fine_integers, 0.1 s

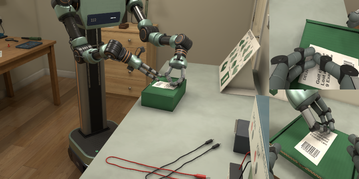R 651 -32 133, 44 72 -53, 88 -46 11, 124, tips 0 -71 146, 12 70 146, -12 70 146. L 729 20 94, 38 -61 -69, -80 -59 8, 0, tips 0 6 143, 12 -6 145, -12 -3 141. Base. Camera 1599 -843 601, -74 54 -41, 59 81 0
65121,-3210,13311,-20483,-13185,-12136,12405,0,-7121,14580,1151,7001,14647,-1152,6988,14647,72928,2010,9398,23012,-11108,9282,0,0,598,14315,1152,-638,14456,-1151,-344,14092,0,0,0

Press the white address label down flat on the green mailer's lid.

65264,-3203,13231,-20483,-13173,-12122,12428,0,-7110,14585,1151,7035,14637,-1151,6943,14620,72843,2360,7175,23092,-11085,8820,62,0,800,14411,1151,-882,14570,-1152,-797,14548,11,8,4
